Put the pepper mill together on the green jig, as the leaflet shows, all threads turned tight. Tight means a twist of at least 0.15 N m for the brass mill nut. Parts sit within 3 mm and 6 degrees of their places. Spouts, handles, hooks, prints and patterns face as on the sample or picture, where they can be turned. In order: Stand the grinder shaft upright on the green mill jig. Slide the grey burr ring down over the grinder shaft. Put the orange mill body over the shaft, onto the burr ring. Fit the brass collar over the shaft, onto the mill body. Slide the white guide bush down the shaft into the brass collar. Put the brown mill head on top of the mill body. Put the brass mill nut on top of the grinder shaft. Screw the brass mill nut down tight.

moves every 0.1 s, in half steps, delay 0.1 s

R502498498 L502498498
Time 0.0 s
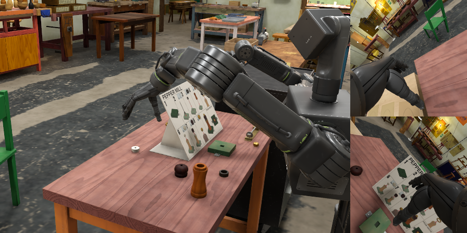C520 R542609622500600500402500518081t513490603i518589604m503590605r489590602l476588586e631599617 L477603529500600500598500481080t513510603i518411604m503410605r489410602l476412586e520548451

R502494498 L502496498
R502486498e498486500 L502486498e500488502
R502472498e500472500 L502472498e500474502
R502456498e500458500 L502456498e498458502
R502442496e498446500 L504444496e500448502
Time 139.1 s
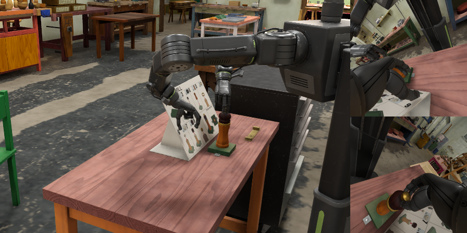C520 R554627628501600499496499400019t513523605i521555606m506554606r492534556l482533550e623570666 L516636598512599497403511480049t512492605i520430605m505429605r492466556l482467551e502555538

Rt501514495i499497498m499497497l501500498
Rr500500497
Ri499493499m500494498l501500498
Ri499492498r500500498
R502498500500524500500t501512497m500493498r500500498l500500498
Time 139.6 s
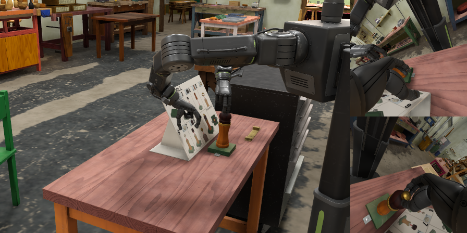C520 R555627628501600499498499400018t513526604i520557605m505555605r492534553l483533548e623569666 L516636598512599497403511480049t512492605i520430605m505429605r492466556l482467551e502555538

R504498500500566500500r500500498l500500498
R504498502500606502500t501513496r500500498e567482545
R506498501500626502500r500500498l500500498
R506498499500630502500r500500498
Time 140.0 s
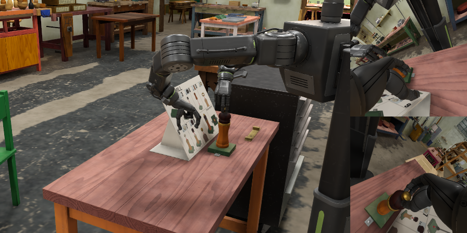C520 R554628628501600501462501407017t512525604i520556605m505555605r492534550l482533545e631567672 L516636598512599497403511480049t512492605i520430605m505429605r492466556l482467551e502555538

R506498497498622502500
R505498493496618502500
R503498492496618502500t503513496r499501499l500501499
R501498494496628504500
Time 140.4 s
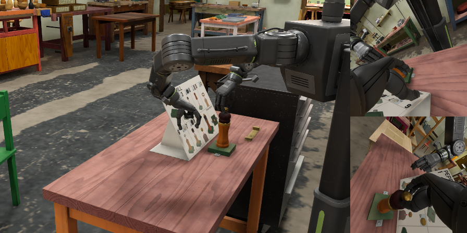C520 R555628628502600502416503445017t511526604i520555605m505555605r492534549l482533544e635560675 L516636598512599497403511480049t512492605i520430605m505429605r492466556l482467551e502555538

R500496498499638506500
R498494502499622506500t502507498i499497499m500497499
R498494502501584506500t499500500i500500501m500500501r501499500l500499501
R500496500500520504500t500499500i500501500m500501500
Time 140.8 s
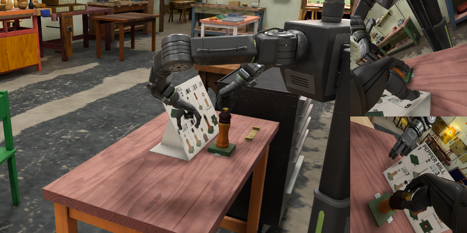C520 R555628628501600499401501511017t511525604i520555605m505555605r491535548l482534543e636570673 L516636598512599497403511480049t512492605i520430605m505429605r492466556l482467551e502555538

R502498500502450502500t500499500i500502500m500502500e514466517
R504500500500398500500t501498499i500502499m500502499
R506498501500376500500t501498500i500503500m500503500
R502496504498374500500t500496500i500503500m500503500
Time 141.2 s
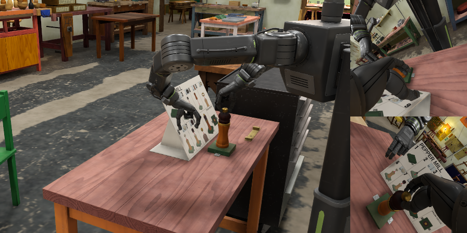C520 R555628627501600500400501502022t511523604i520558605m505557605r492534548l482533544e636568674 L516636598512599497403511480049t512492605i520430605m505429605r492466556l482467551e502555538

R499492506498382502500t500496500r500500501
R494492505498386504500t500497500i500501500
R494492503496380504500r500500502l501500501
R498494498496370502500t501499500m500501500r499501504
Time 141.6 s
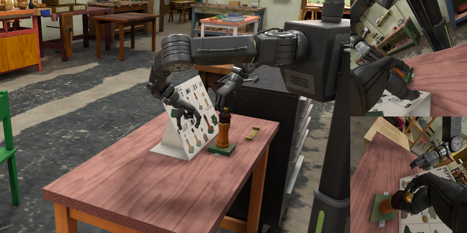C520 R555628628502600501421503439029t511519604i520560605m505560605r492534549l482533544e634558675 L516636598512599497403511480049t512492605i520430605m505429605r492466556l482467551e502555538

R502494496494362503500r499500504l500500503
R504494496494380503500t501505500i499495500m500495500r499500505l500500505
R503496494494420503500t501511500i499490500m500489500
R504496496498458502500t501503500i499499500m500499500r500500502
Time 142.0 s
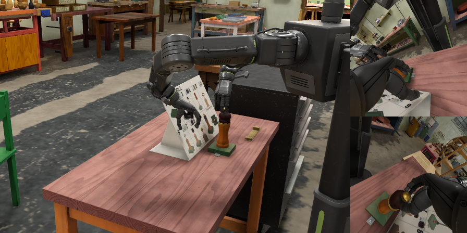C520 R555627628501600501479501402028t512519604i520560605m505560605r492534553l482533547e626567669 L516636598512599497403511480049t512492605i520430605m505429605r492466556l482467551e502555538

Rt501507499i500498500m500498499r500500499l500500499
R504498500500494500500t501512496i499495498m500497497r500500497
Rt501513496i499493498m500494498l501500498
Rt500512496i499491497m500493498r500500498l501501498
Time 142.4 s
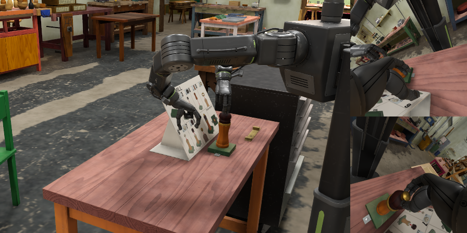C520 R555627628500600500498500400019t513525604i520557605m505555605r491534554l482533549e623568667 L516636598512599497403511480049t512492605i520430605m505429605r492466556l482467551e502555538

Ri499491498r500500498
R504498500500508500500t501507498i500494498m500497499r500500498l500500498
R504500500502544500500i499494499r500500498l500500498e528488521
R504500502502586500500t501508498i499495499r500500498
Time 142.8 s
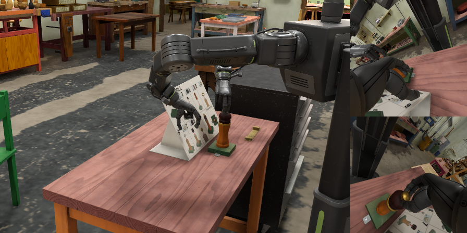C520 R554627628501600499497499400017t512525604i520556605m505554604r492534551l482533546e623568666 L516636598512599497403511480049t512492605i520430605m505429605r492466556l482467551e502555538

R504500502500618500500r500500498l500500498e565460547
R506500501500630502500t502510498i499495499m500496499r500501498l500501498
R506498499498628502500t503512497i499494499
R508498495496620502500t503513496i499493498m500495498r500501499e522446518
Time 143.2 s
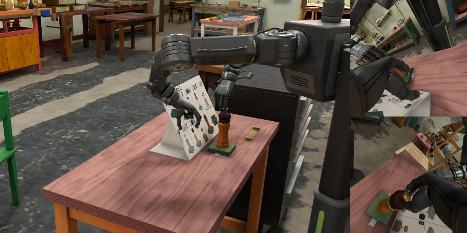C520 R555628629501600502446502416018t511524604i520555605m505554604r492534549l482534544e631563673 L516636598512599497403511480049t512492605i520430605m505429605r492466556l482467551e502555538

R507500491494616503500r500501499l500501499e523496512
R505500491496618504500
R502498496499628506500r500501499
R498498500501632506500t503511497i499495498m500496499
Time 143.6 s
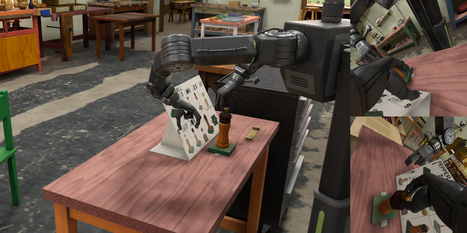C520 R555628628503600500406503467017t511525604i520555605m505554604r492535548l482535543e635558675 L516636598512599497403512480049t512492605i520430605m505429605r492466556l482467551e502555538

R498496500501606506500t501504499i500498500m500499500
R498496500501562506500t500499500i500501500m500501500r500499500
R500496500502490502500t500499500i500501500m500501500e502490504
R502498500502426500500t500498500i500502500m500502500
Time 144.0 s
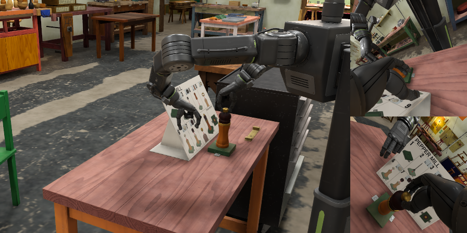C520 R555627628500600499403500525019t511524604i520556605m505555605r492535547l482535543e634570672 L516636598512599497403511480049t512492605i520430605m505429605r492466556l482467551e502555538

R506500501502386500500t501498500i500502500m500502500e513418523
R506498503500372500500t500497500i500503500m500503500
R503494506498378502500t500497500r500500501l500500501e484416504
R495492507498388504500t500498500i500502500m500502500l500499502
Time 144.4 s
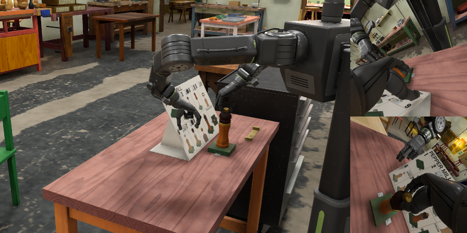C520 R556628627503600501403503476024t511521604i520558605m505558604r492535547l482535543e635560675 L516636598512599497403511480049t512492605i520430605m505429605r492466556l482467551e502555538

R492492505497388506500r500500502
R494494501496380504500t501499500r500499502l501499503
R500494498494368503500i500501500m500501500r500499505l501499503e454570465
R502494496494362503500t501500501i500499501m500500501r500499506l501499505
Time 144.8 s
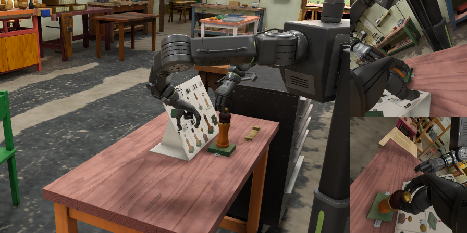C520 R555628629502600502436503424028t511519604i520560605m505560605r492534549l482534545e632559674 L516636598512599497403511480049t512492605i520430605m505429605r492466556l482467551e502555538

R503494494494390503500t501506501i500493501m500494501
R503496494496432502500i500493500
R504498498498468500500t501507499i499496499m500497499
Rt500500499i500497500m500497500
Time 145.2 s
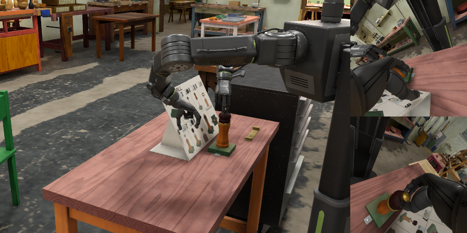C520 R554627628500600500493500400021t512522605i520556606m505556606r492533555l482533549e624567667 L516636598512599497403511480049t512492605i520430605m505429605r492466556l482467551e502555538

Rt500503499i500497499m500498499
R504498500t500508499i499493499m500495499r500501499
Rt501515497i499492498m500494498r500500498l500500498
Rt501517495i499492497r500500497
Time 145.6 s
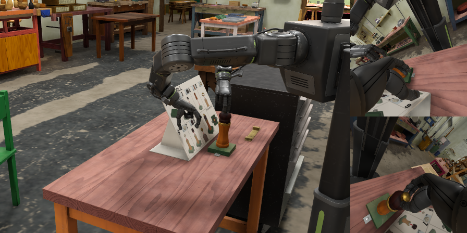C520 R555627628500600499498499400019t513522605i520554606m505554605r492534555l482533550e623567667 L516636598512599497403511480049t512492605i520430605m505429605r492466556l482467551e502555538

R502498498500516500500i499491497m500494498
R502500498502558500500t502515496r500500498l501500498e537486526
R504500500502598500500t502511497i498492498m500495498r500500498
R506500499500624502500t503512497r500500498l501500498e561448546
